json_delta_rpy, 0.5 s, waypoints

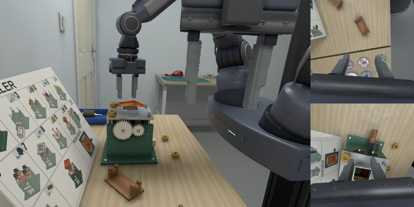R 476 -120 185, 0 0 -100, -96 -29 0, 39. L 374 331 292, 0 0 -100, -96 27 0, 60. Base. Camera 490 553 345, -16 -95 -27, -99 15 6

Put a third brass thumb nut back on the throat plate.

{"right": {"position": {"x": -78.2, "y": -13.3, "z": -3.9}, "rotation": {"roll": 0.0, "pitch": 0.1, "yaw": 33.9}}, "left": {"position": {"x": 0.1, "y": 0.1, "z": 0.0}}}
